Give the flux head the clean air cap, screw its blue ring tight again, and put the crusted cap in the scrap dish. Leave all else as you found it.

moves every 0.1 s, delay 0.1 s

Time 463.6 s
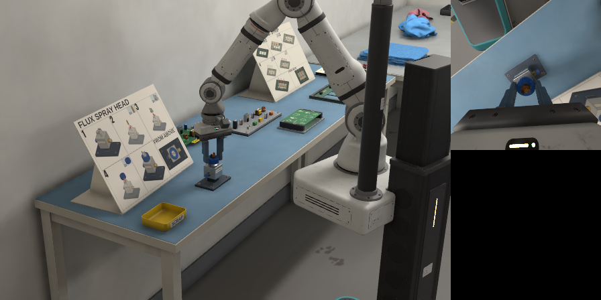C523 R489708734500600500433500426038e548579723

R500500500500439501500
R500500500500440501500
R500500500501440500500
R500500500501439500500
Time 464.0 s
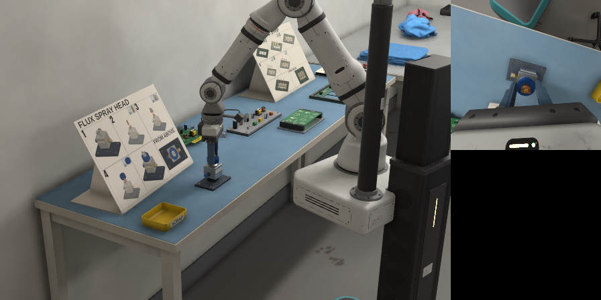C523 R489708734500600500510500400038e548579723

R500500500501439500500
R500500500501439500500
R500500500501439500500
R500500500501439501500
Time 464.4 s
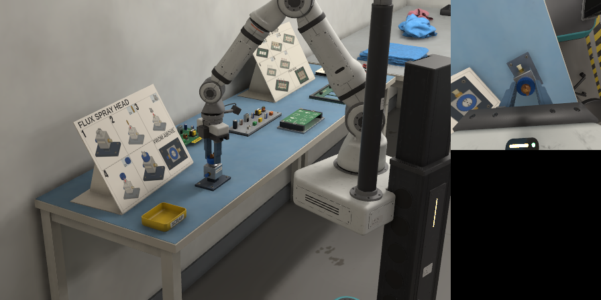C523 R489708734500600500574499433038e548579723

R500500500501440501500
R500500500500440501500
R500500500500439501500
R500499500500439501500
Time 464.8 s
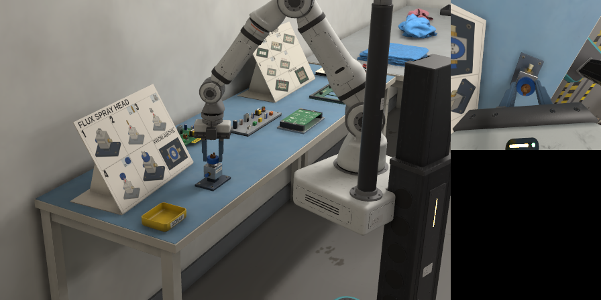C523 R489708734500600500598500520038e548579723

R500498500501439501500
R500497500501440501500
R500497500500444500500
R500498500500463500500
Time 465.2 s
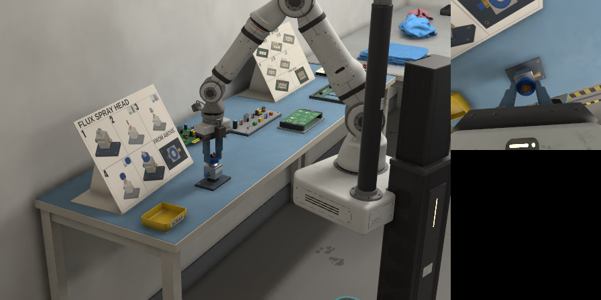C523 R489708734500600500559500580038e549578723

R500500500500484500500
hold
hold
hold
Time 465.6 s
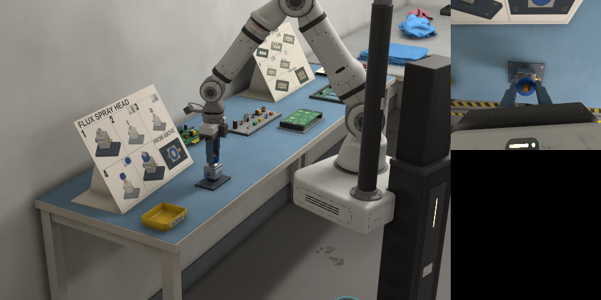C523 R489708734500600500539500592038e549578723

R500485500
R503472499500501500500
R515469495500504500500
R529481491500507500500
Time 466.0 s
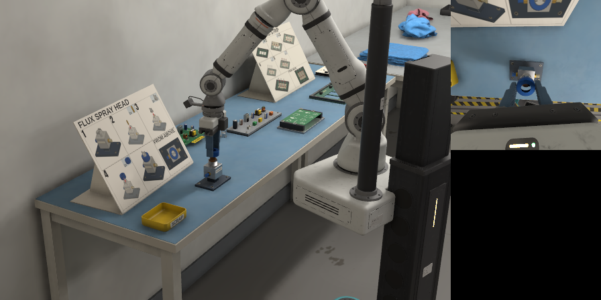C523 R491699734500600500541500591039e555574721

R539502487500509500500
R543523486500510500500
R534542489499508499500
R520552494499505499500
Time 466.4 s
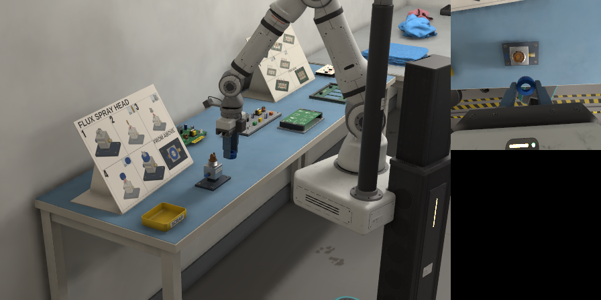C523 R506706728499600500552500585038e560572719

R508553498
R502546499500501500500
R500532500
R500520500
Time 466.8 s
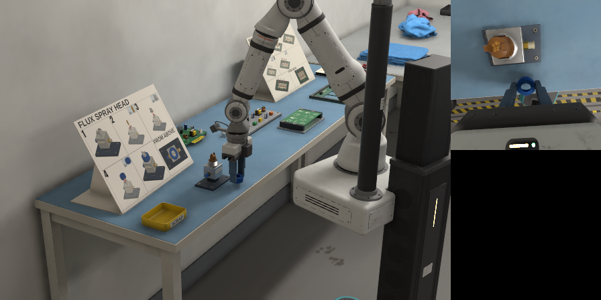C523 R508725728500600499554500584038e545580722

R500509500
hold
hold
R501503500500500500518
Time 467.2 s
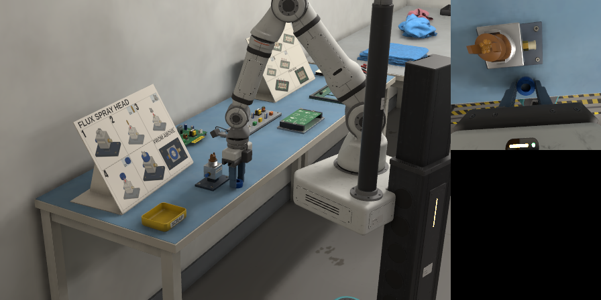C523 R508726728500600500554500584038e544581722

hold
hold
hold
hold
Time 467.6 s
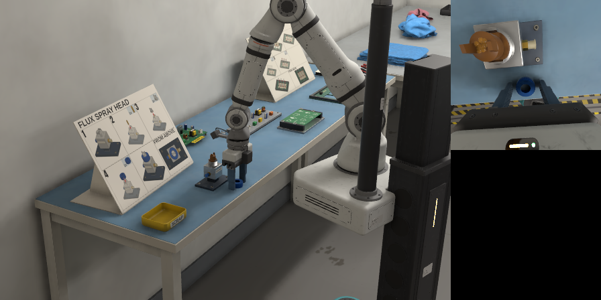C523 R508727728500600500554500584056e543582722

hold
hold
hold
R499485500501500502500
R498471501502500504500
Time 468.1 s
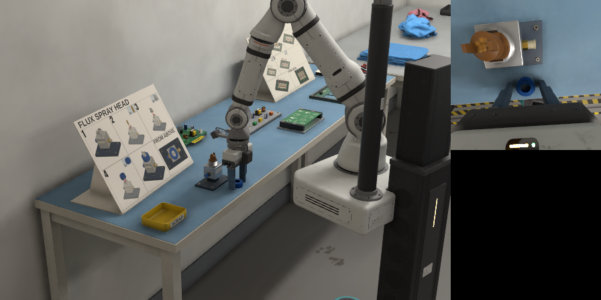C523 R508725728499600500554500584056e545581722

R496461502506499506500
R494463503510498506484
R490468504513498506500
R489474506515498506500
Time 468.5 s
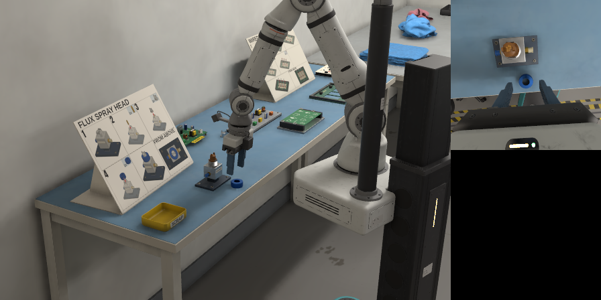C523 R505711729491599512553494585048e558573717

R489479507516498507500
R488483506516498509500
R488485505515499511500
R487487505513499512500
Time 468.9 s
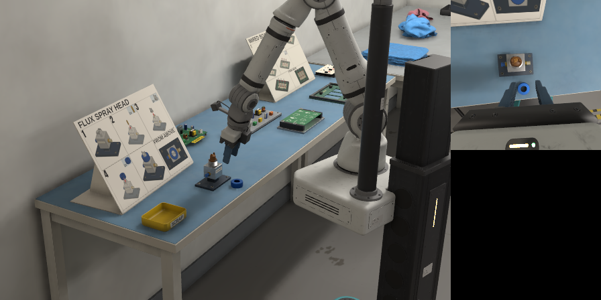C523 R500703732478591535552481583040e563570712

R486488505511498513500
R487489505509498515500
R487489504507498516500
R486489503504498517500
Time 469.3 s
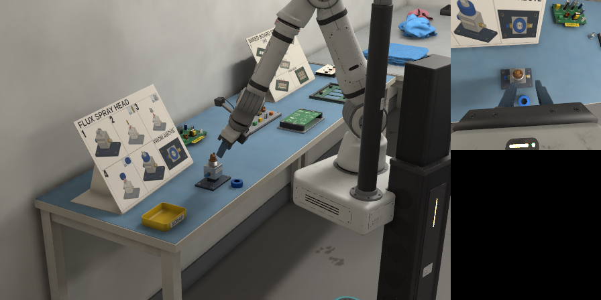C523 R496699734462581544553481582040e564570710

R486490502500497518500
R487492501497497518500
R489496500495498515500
R491501500495498510500
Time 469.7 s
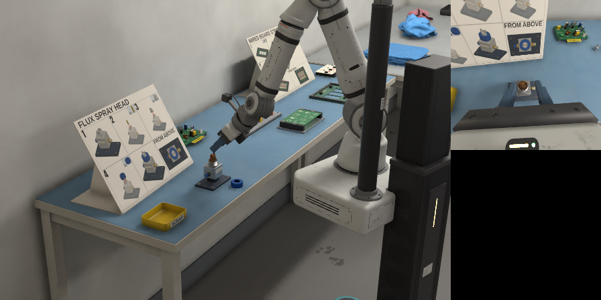C523 R491696734443571541554495584040e564570711

R495502500496499506500
hold
hold
hold
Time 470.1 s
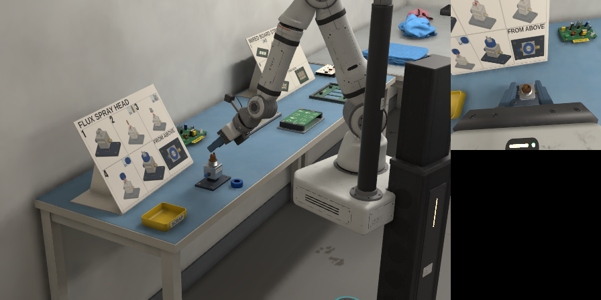C523 R489696734439569538553501585040e563570712

hold
R497508501500500500491
R494515502
R493520503
R496517503
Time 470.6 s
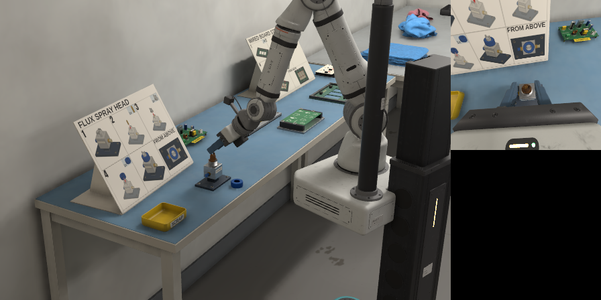C523 R488700735439569538553501585031e556573713

R499510501
hold
hold
R500499500501500500469
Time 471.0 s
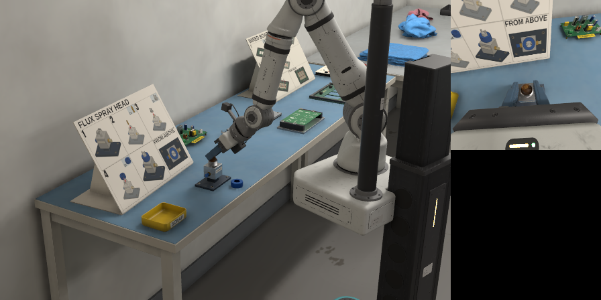C523 R487704735439569538553501585031e553575713

hold
hold
R500500500
hold
